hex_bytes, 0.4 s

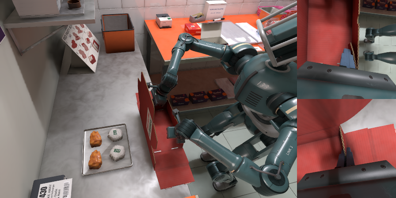R 34 752 678, -42 91 -7, -22 -3 98, 3. L 154 736 488, -2 89 46, 100 0 5, 0. Base. Camera 1588, 2 71 70, 100 -3 0

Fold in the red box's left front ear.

82E7FE7E18158927F8FFF79B796748800800800FFF800800800
